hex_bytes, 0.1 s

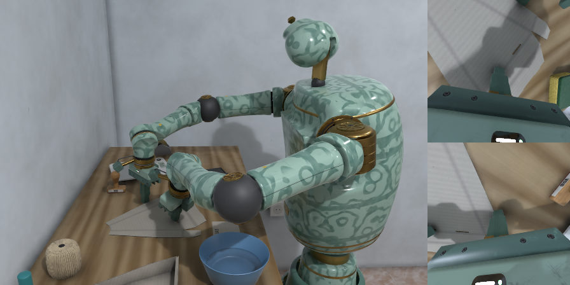R -218 564 1065, -4 100 3, -71 -5 71, 0. L -109 560 952, -17 91 39, 62 -21 76, 0. Base. Camera 1426, 0 33 95, 100 -1 0

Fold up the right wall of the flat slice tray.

8028017E683580A7EFFFF800800800800800800FFF800800800
